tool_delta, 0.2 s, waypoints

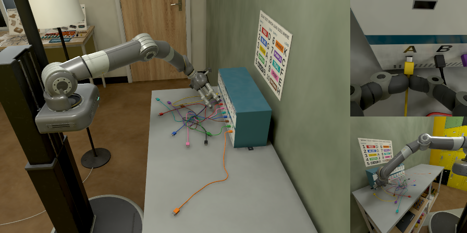R 191 837 1467, 67 74 -11, -8 -7 -99, 0, tips 0 -12 159, 30 109 169, 0 8 161, -30 110 168. Base. Camera 893, -3 55 83, 100 5 0

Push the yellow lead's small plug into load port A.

R500499502500500500500t500503498i500500500m500495497r500499501 B500500500
